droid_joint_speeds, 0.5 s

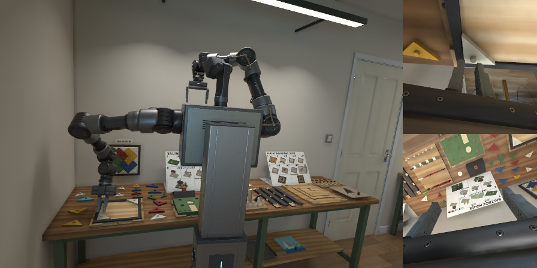R joints 163 -11 -120 82 -43 76 -162, 381 65 1452, 0 0 -100, 0 100 0, 110. L joints 60 81 -111 108 -65 -12 -70, 159 552 861, -39 4 -92, -10 -100 0, 19. Torso joints 861. Base. Camera -903 260 1434, 97 -18 -14, -17 -98 8

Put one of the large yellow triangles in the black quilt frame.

[0.00, 0.00, 0.00, 0.00, 0.00, 0.00, 0.00, 0.00, -0.01, 0.25, 0.12, -0.55, 0.52, 0.34, -0.45, 0.82, 0.000, 0.000, 0.000, 0.000]
